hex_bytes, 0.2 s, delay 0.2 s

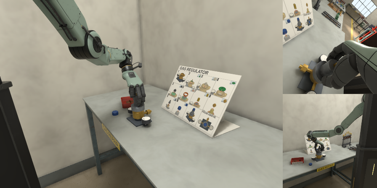R -41 311 847, -1 100 0, 42 0 -91, 51, tips 19 21 148, 31 91 150, 8 91 150, -13 50 71. Base. Camera 1235, -2 31 95, 100 6 0

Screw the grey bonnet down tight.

804801806802809408828800800800800800800800800800800800800800800800
